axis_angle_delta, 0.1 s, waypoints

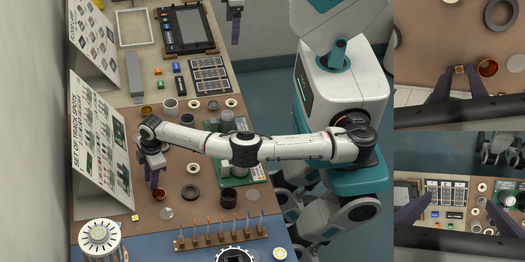R 310 -370 268, 0 0 -100, 0 100 0, 128. L 628 91 16, 7 2 -100, -36 93 0, 33. Base. Camera 571 1162 1422, -6 -67 -74, -100 9 0

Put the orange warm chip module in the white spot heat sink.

right position: 0.0 0.0 0.0
left position: 0.0 0.0 0.1; gripper: 1.3
base: 0.0 0.0 0.0
